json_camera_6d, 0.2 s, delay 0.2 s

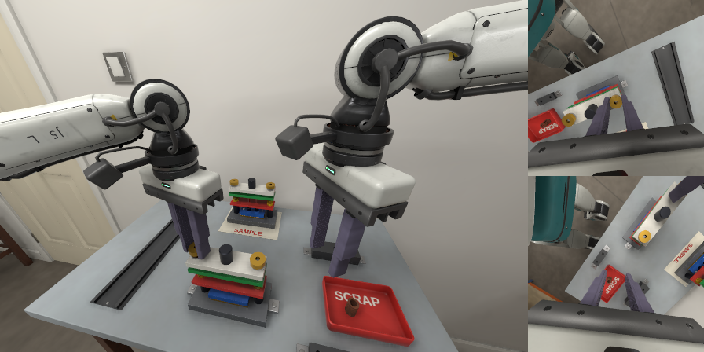R 102 125 286, 0 89 45, -30 -43 85, 44. L -133 139 346, 0 89 45, -90 -20 39, 27. Base. Camera 434, 0 -89 -45
{"right": {"position": [0.102, 0.125, 0.286], "rotation": [-0.954, 0.133, -0.270, -0.301, -0.430, 0.851], "gripper": 0.044}, "left": {"position": [-0.133, 0.139, 0.346], "rotation": [-0.435, 0.407, -0.803, -0.901, -0.198, 0.387], "gripper": 0.027}, "base": [0.000, 0.000, 0.000]}

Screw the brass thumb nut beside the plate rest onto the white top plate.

{"right": {"position": [0.102, 0.125, 0.286], "rotation": [-0.954, 0.133, -0.270, -0.301, -0.430, 0.851], "gripper": 0.044}, "left": {"position": [-0.133, 0.141, 0.347], "rotation": [-0.607, 0.359, -0.709, -0.795, -0.275, 0.540], "gripper": 0.040}, "base": [0.000, 0.000, 0.000]}
